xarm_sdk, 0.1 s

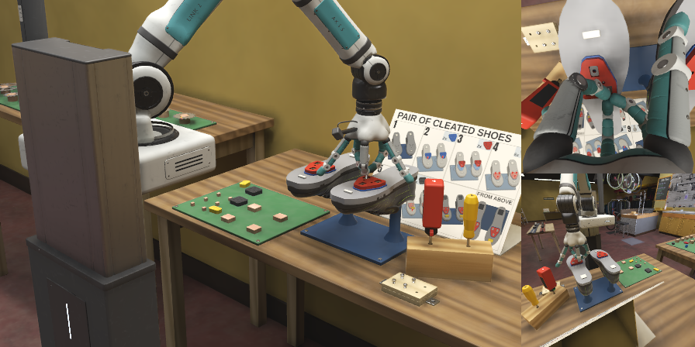R 523 -235 205, 0 0 -100, 88 47 0, 4, tips 0 -8 132, 104 -34 137, 7 8 133, -7 9 133, -103 -34 137. Base. Camera -800 -1197 809, 66 66 -35, 70 -71 -2
arm.set_servo_cartesian([523.0, -234.8, 204.6, -179.8, 0.2, 118.3])
arm.set_gripper_position(21)
arm.move_thumb(0.0, -8.3, 132.5)
arm.move_index(103.8, -33.6, 137.1)
arm.move_middle(6.7, 8.0, 132.6)
arm.move_ring(-7.1, 8.5, 132.6)
arm.move_little(-103.3, -33.5, 137.4)
base.move(0.0, 0.0, 0.0)

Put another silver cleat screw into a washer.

arm.set_servo_cartesian([523.0, -234.8, 198.7, -179.8, 0.2, 118.3])
arm.set_gripper_position(5)
arm.move_thumb(0.0, -6.5, 131.0)
arm.move_index(107.4, -34.8, 133.9)
arm.move_middle(4.9, 7.2, 131.9)
arm.move_ring(-6.1, 7.7, 132.2)
arm.move_little(-107.6, -34.9, 133.3)
